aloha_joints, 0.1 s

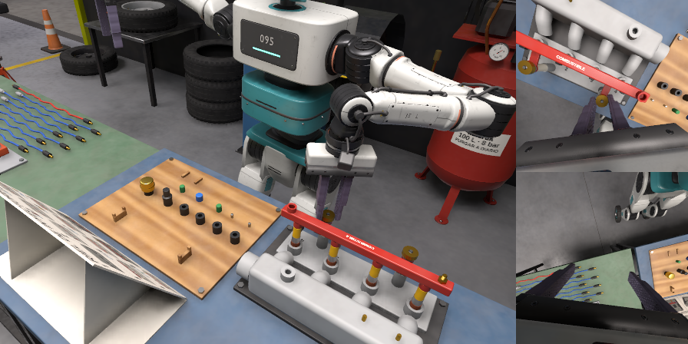R joints 165 75 -136 98 -70 114 -145, 350 -460 308, 0 0 -100, 26 97 0, 128. L joints 70 83 -63 122 91 -97 -100, 352 375 116, 0 0 -100, 66 -75 0, 28. Torso joints 394. Base. Camera 897 636 651, -61 -53 -60, -67 74 4
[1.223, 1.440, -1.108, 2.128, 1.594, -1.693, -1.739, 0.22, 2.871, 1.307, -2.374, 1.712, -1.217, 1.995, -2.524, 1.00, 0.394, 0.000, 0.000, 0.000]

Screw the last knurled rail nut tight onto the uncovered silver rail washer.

[1.215, 1.438, -1.099, 2.126, 1.595, -1.696, -1.983, 0.00, 2.871, 1.307, -2.374, 1.712, -1.217, 1.995, -2.524, 1.00, 0.394, 0.000, 0.000, 0.000]
